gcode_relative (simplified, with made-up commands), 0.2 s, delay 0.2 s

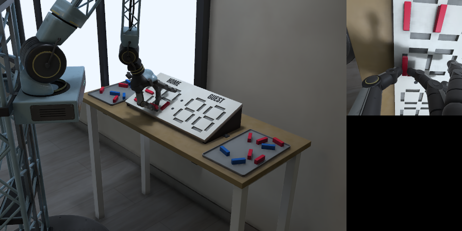R 455 301 71, 36 18 -91, 74 54 40, 10, tips 0 -17 176, 30 111 167, 0 17 178, -30 111 168. Base. Camera 331 -1405 822, 11 90 -43, 99 -12 1

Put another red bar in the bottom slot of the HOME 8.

G91 G1 X0.3 Y1.8 Z-3.4 A0.2 B0.1 C-0.1 S0.0
